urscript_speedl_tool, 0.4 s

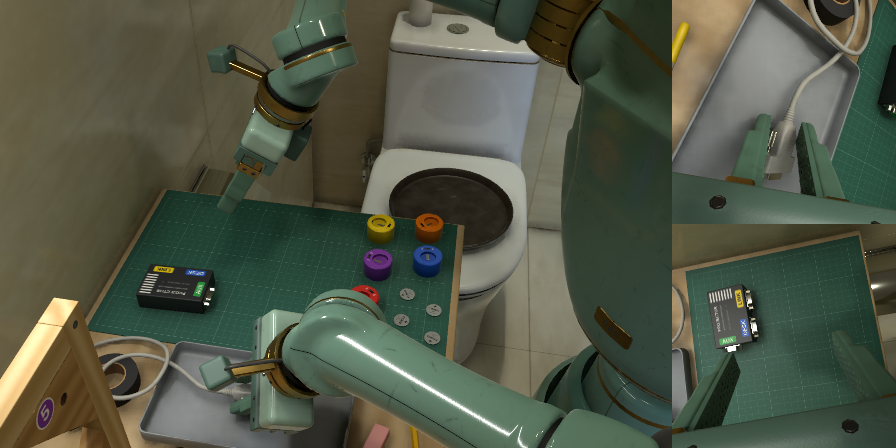R -122 541 689, -48 88 7, 14 0 99, 79. L -103 652 456, -51 80 32, -2 -38 93, 23. Camera 678, 0 66 75, 100 0 0

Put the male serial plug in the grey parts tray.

speedl(in_tool([0.000, 0.000, 0.000, 0.00, 0.00, 0.00]), a=5) # right
rq_move(72) # right
speedl(in_tool([0.002, 0.002, -0.021, 0.00, 0.00, 0.00]), a=5) # left
rq_move(194) # left
